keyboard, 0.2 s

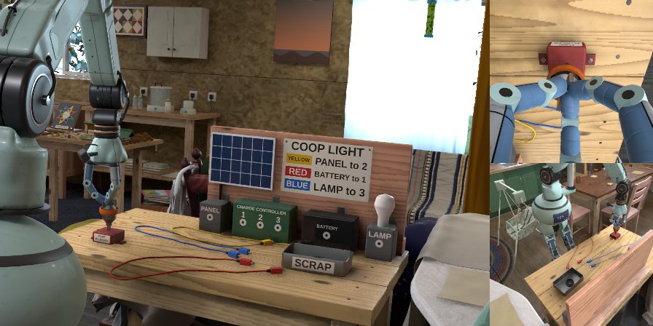R -312 329 1467, 0 100 0, -61 0 79, 1, tips 0 -13 144, 6 3 141, -6 2 141. Base. Camera 431, 1 15 99, 100 -6 0

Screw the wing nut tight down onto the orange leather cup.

> f1 w1 e8 thumb 0 -3 2 index 5 2 3 middle -4 3 3
